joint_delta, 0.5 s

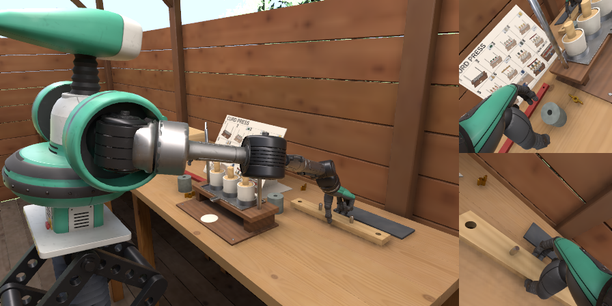R joints 87 26 -105 46 -102 35 -150, 720 -232 23, 0 0 -100, 100 3 0, 42, tips 15 19 124, 24 76 125, 6 76 125, -10 40 62, -21 39 56. L joints 63 92 -69 114 87 -40 -2, 464 360 121, 0 0 -100, -91 41 0, 70, tips 15 -4 124, 24 -89 126, 6 -89 126, -10 -40 66, -21 -40 59. Torso joints 237. Base. Camera -154 -842 553, 57 77 -28, 80 -60 -3

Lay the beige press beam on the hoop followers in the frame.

R623579481760405622690485t503530491i499484497m499485496r500500496l500501496 L500500500499500500500501t500500500i500500500m500500500l500500500 B500500500
